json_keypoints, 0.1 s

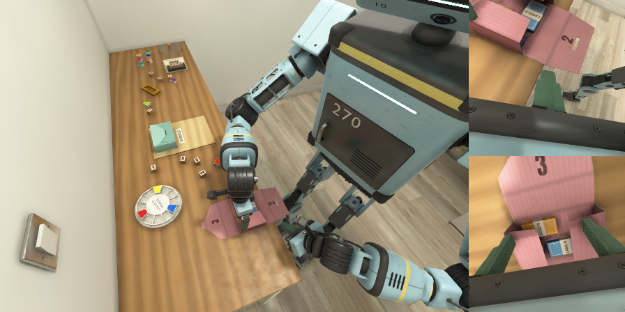R 431 -87 852, 1 1 -100, -25 -97 -1, 101. L 323 36 832, 2 -74 -67, -100 0 -4, 0. Base. Camera 621 171 1573, -34 -51 -79, -83 55 0
{"right": {"points": [429.9, -88.0, 972.3, 446.2, -28.7, 852.7, 415.3, -146.1, 851.9]}, "left": {"points": [320.6, 125.7, 911.7, 313.4, 36.3, 831.3, 333.4, 36.3, 832.0]}, "base": [0.0, 0.0, 0.000]}

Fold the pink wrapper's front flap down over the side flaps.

{"right": {"points": [429.9, -88.1, 969.4, 445.7, -29.9, 849.2, 414.8, -147.2, 849.5]}, "left": {"points": [258.8, 113.3, 878.4, 269.6, 24.0, 798.4, 289.7, 27.8, 799.5]}, "base": [0.0, -0.1, 0.000]}
